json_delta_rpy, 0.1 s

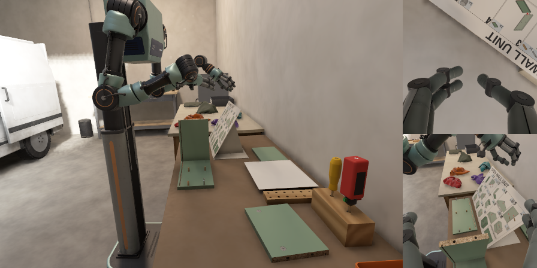R 300 -37 392, 5 92 -38, 100 -5 0, 126, tips 0 -86 139, 12 84 140, -12 85 140. L 484 238 366, 73 -12 -67, -32 82 -48, 21, tips 0 20 145, 12 -18 147, -12 -18 147. Base. Camera 390 -1157 458, -6 97 -25, 100 5 -4

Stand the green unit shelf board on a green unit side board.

{"base": {"forward": 5.9, "left": -12.1, "turn_left": 3.1}}
